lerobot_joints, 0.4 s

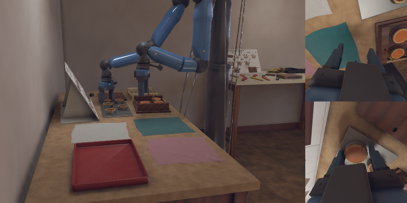R joints -17 29 49 0 -79 62, 569 -64 25, 0 0 -100, -70 -71 0, 64. L joints 5 -8 119 0 -112 -28, 376 244 141, 0 0 -100, -38 -92 0, 64. Torso joints 802. Base. Camera 546 1728 460, -14 -96 -24, -99 14 1
{"right_j1.pos": -17.2, "right_j2.pos": 29.1, "right_j3.pos": 49.5, "right_j4.pos": 0.2, "right_j5.pos": -78.7, "right_j6.pos": 61.9, "right_grip.pos": 68, "left_j1.pos": 5.4, "left_j2.pos": -7.6, "left_j3.pos": 119.1, "left_j4.pos": 0.1, "left_j5.pos": -111.7, "left_j6.pos": -28.0, "left_grip.pos": 68, "t1.pos": 802.1, "forward.pos": 0.0, "left.pos": 0.0, "turn_left.pos": 0.0}

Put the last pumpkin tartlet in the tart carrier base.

{"right_j1.pos": -17.2, "right_j2.pos": 28.8, "right_j3.pos": 50.1, "right_j4.pos": 0.1, "right_j5.pos": -78.7, "right_j6.pos": 62.0, "right_grip.pos": 62, "left_j1.pos": 5.4, "left_j2.pos": -7.6, "left_j3.pos": 119.2, "left_j4.pos": 0.1, "left_j5.pos": -111.7, "left_j6.pos": -28.0, "left_grip.pos": 68, "t1.pos": 802.1, "forward.pos": -0.1, "left.pos": 0.1, "turn_left.pos": 0.0}
